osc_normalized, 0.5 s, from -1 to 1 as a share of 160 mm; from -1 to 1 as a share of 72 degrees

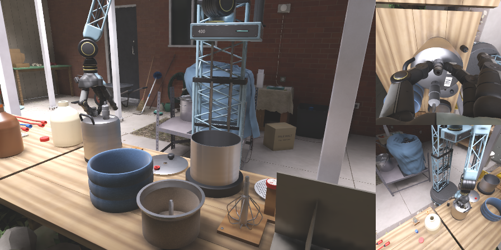R 543 -465 227, 0 0 -100, -98 19 0, 22, tips 0 -24 175, 30 99 175, 0 21 177, -30 105 172. Camera 1492 297 507, -91 -29 -29, -31 95 1

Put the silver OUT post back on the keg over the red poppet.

[0.009, 0.007, -0.001, -0.001, 0.004, -0.610, 0.88, 0.000, -0.110, 0.037, 0.000, 0.000, 0.000, 0.000, 0.155, 0.069, 0.000, -0.015, 0.013]
